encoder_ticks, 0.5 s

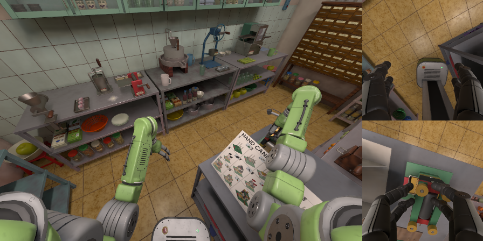R joints 34 28 63 22 59 -148 68, 529 -507 173, -1 0 -100, 74 -68 0, 35, tips 19 -26 147, 18 26 146, -18 25 147, -18 -25 146. L joints -8 -35 90 59 116 152 -146, 434 148 88, 0 0 -100, 0 -100 0, 126, tips 18 74 147, 18 -74 147, -18 -74 147, -18 74 147. Torso joints 686. Base. Camera 114 0 713, 69 1 -72, 1 -100 0
2440,2370,2760,2293,2724,369,2818,35,19,-26,147,18,26,146,-18,25,147,-18,-25,146,1959,1654,3068,2724,3371,3780,389,126,18,74,147,18,-74,147,-18,-74,147,-18,74,147,686,0,0,2048

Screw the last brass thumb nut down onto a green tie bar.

2448,2412,2701,2308,2722,372,2404,35,18,-25,147,18,26,146,-18,27,147,-18,-25,146,1958,1660,3068,2718,3370,3782,388,126,18,74,147,18,-74,147,-18,-74,147,-18,74,147,685,0,0,2048
